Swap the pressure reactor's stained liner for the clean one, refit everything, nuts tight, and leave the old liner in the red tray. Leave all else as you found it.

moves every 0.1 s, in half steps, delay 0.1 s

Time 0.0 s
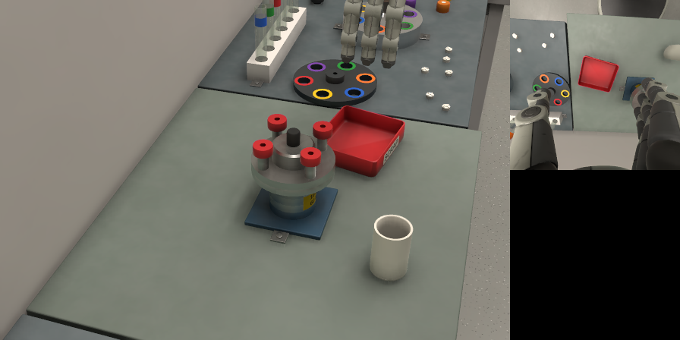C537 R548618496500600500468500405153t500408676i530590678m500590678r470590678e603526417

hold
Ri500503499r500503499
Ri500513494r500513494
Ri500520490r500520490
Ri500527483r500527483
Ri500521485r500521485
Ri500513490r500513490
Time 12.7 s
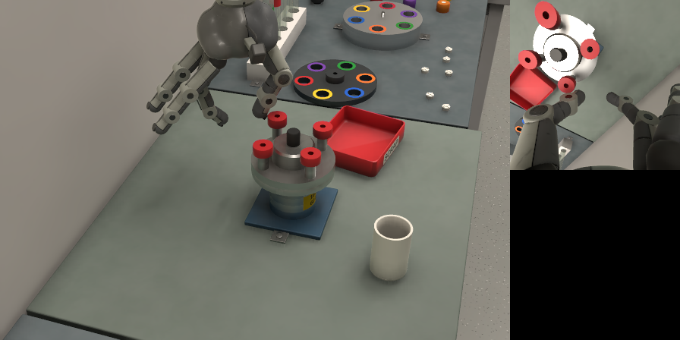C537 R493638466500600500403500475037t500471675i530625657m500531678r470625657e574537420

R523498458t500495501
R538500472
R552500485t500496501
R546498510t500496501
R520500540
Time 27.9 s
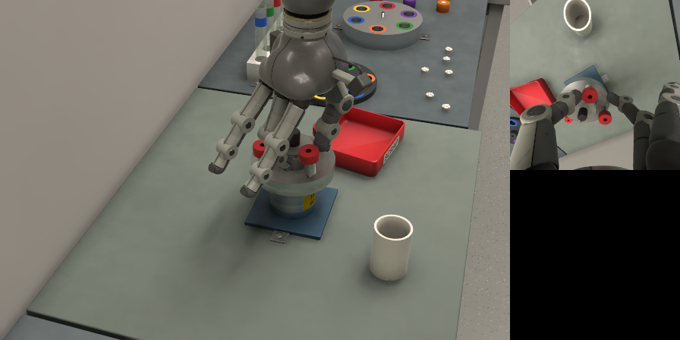C537 R515637441500600500422500438043t500465676i530619662m500531678r470624657e597525406

hold
hold
R508504506t500504500
R516510512
R513508511
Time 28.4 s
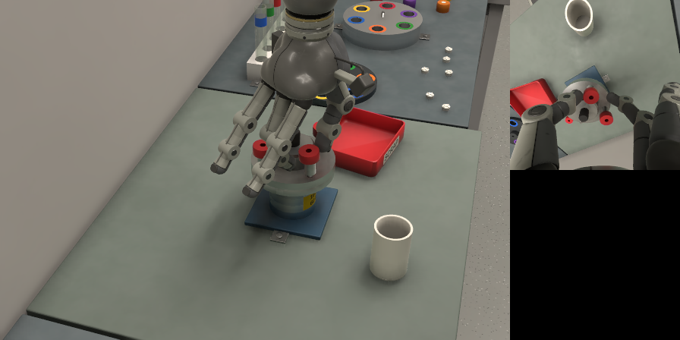C537 R516638442500600500422500438041t500467676i530619662m500531678r470624657e597525406

Rt500499500
hold
Rt500498500
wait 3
R501500502
hold
hold
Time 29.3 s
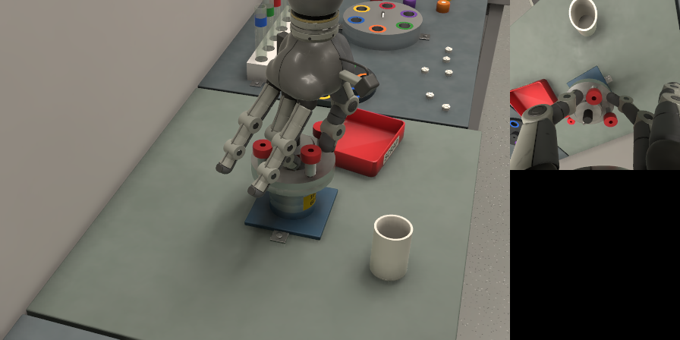C537 R518639443500600500422500438042t500466676i530619662m500531678r470624657e597525406

hold
Rt500505500m500496500
R500502500
Rt500505500m500496500
Rt500505500m500496500
Rt500505500m500496500
Rt500505500m500496500
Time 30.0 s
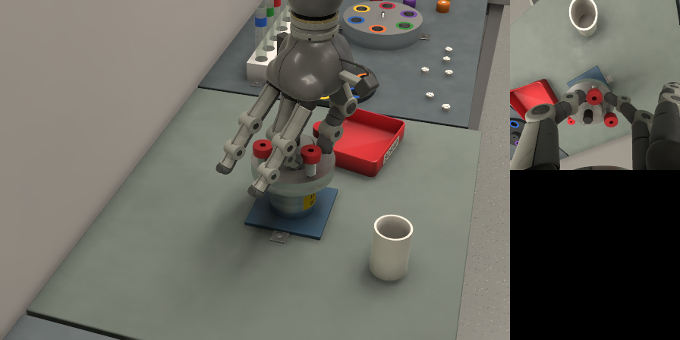C537 R518639443500600500422500438032t500472676i530619662m500527678r470624657e597525406

Rt500501500m500496500
Rt500501500m500499500
R500498500t500506498i500504496m500492497r500497502
R500482500500502500500t500512496i500501500m500484494r500493506
R501462502500506500500t500515494i500496503m500479492r500492506
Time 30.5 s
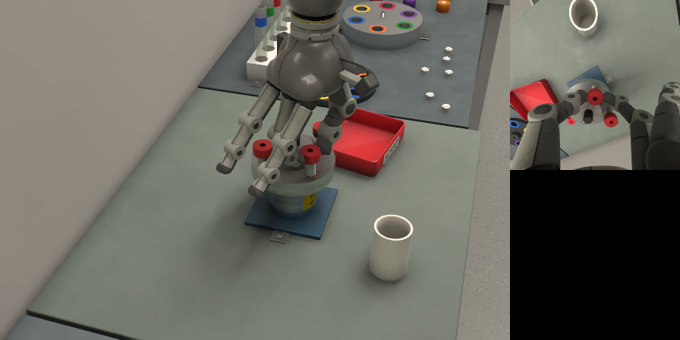C537 R518639443500600500422500438026t500474676i530619662m500524678r470623658e597525406

R499446513500518500500i500494505r500492506
R496442530500528500500t500514495i500492506m500479492r500492506
R493458556500532500500i500492505r500492505
R490482580500532500500i500494504r500492505
R489508591499532498500i500494503r500492505
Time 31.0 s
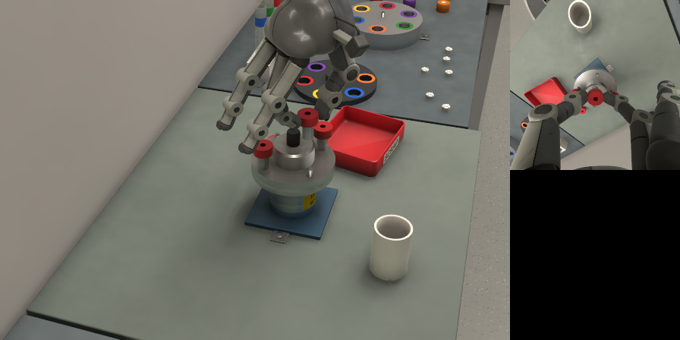C537 R517626453499600500410499457023t500477675i530609670m500523677r470610668e597525408

R490524595499532498500i500494504r500492505
R490534595500532500500i500494503r500492504
R489540593502532501500i500495503r500491504
R490546588502532501500
R491552586502532501500i500497501r500496502
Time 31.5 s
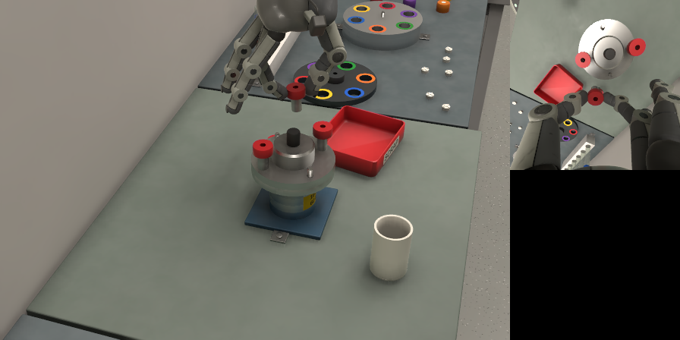C537 R514633476500600499401500484023t500477675i530601674m500523677r470598674e586531418

R490558582501530502500
R490566574501530502500
R492574560502532501500i500497501
R496578545502532501500
R496570524502528501500
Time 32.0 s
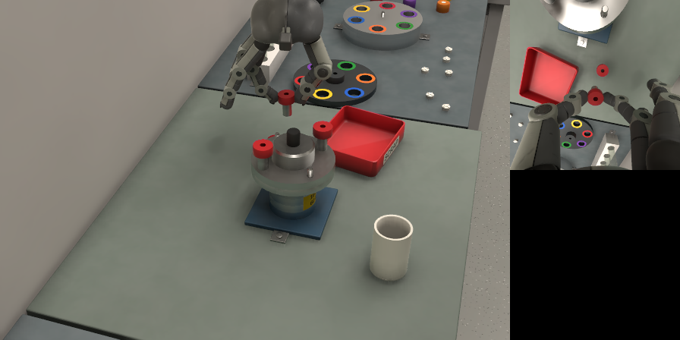C537 R512650498500600499401501515023t500477675i530597675m500523677r470595676e574542432

R499560511502524501500
R499542502
R499528498501502502500
R499514498
R499504498
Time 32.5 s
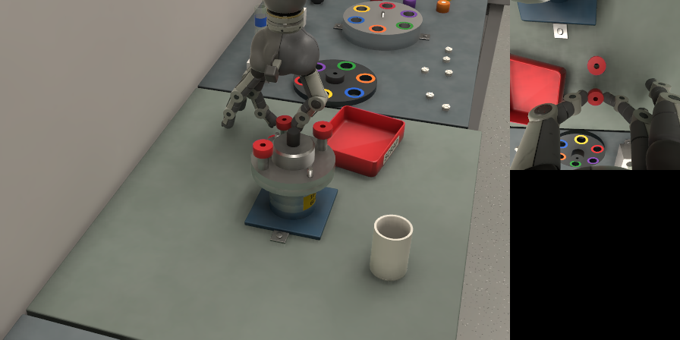C537 R511665502500600500405500532023t500477675i530595676m500523677r470595676e569548437

hold
hold
hold
Rt500507498m500489497
R500498500t500501500m500499500
Rt500498500m500501500
